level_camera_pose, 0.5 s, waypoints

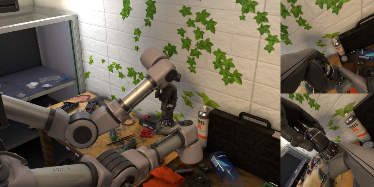R 35 609 981, -84 15 52, 54 16 83, 1, tips 28 60 104, 26 108 122, 5 43 111, -11 54 122, -40 102 103. L 84 525 971, -6 99 -15, -45 -16 -88, 48, tips 15 -15 124, 23 -78 126, 5 -78 125, -11 -40 66, -27 -38 60. Base. Camera 1462, -1 43 90, 100 3 0
R509652495416515552554516583001t500500500i500500500m500500500r500500500l500500500 L521631493494599485455484412048t500500500i500500500m500500500r500500500l500500500 B500500500

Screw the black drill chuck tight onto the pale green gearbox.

R509652495416515552554515583000t500513488i500499501m500497499l500499501 L521631493493599486536489407049l500500499 B500501500
